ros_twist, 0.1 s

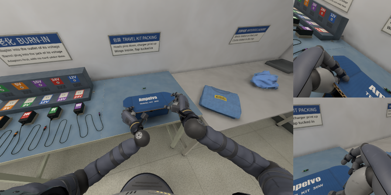R 504 -117 181, 62 47 -62, 77 -50 38, 43, tips 16 6 124, 15 83 126, 6 43 74, -9 40 64, -21 40 58. L 508 103 102, 92 -11 -38, -20 -96 -20, 0, tips 1 -52 118, 19 -43 123, 7 -45 65, -10 -41 60, -22 -40 55. Head 1 46. Camera 127 4 588, 70 2 -72, 3 -100 0

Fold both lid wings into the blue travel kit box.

right_twist: {linear: {x: 0.005, y: 0.148, z: 0.111}, angular: {x: -0.62, y: 0.13, z: 0.33}}
right_gripper: {position: 0.044}
right_thumb: {thumb_x: -0.008, thumb_y: 0.026, thumb_z: 0.003}
right_index: {index_x: 0.000, index_y: 0.000, index_z: 0.000}
right_middle: {middle_x: 0.000, middle_y: 0.000, middle_z: 0.000}
right_ring: {ring_x: 0.000, ring_y: 0.000, ring_z: 0.000}
right_little: {little_x: 0.000, little_y: 0.000, little_z: 0.000}
left_twist: {linear: {x: -0.001, y: 0.002, z: 0.000}, angular: {x: 0.00, y: 0.00, z: 0.00}}
left_gripper: {position: 0.001}
left_thumb: {thumb_x: 0.000, thumb_y: 0.000, thumb_z: 0.000}
left_index: {index_x: 0.000, index_y: 0.000, index_z: 0.000}
left_middle: {middle_x: 0.000, middle_y: 0.000, middle_z: 0.000}
left_ring: {ring_x: 0.000, ring_y: 0.000, ring_z: 0.000}
left_little: {little_x: 0.000, little_y: 0.000, little_z: 0.000}
head: {pan: 0.00, tilt: 0.00}
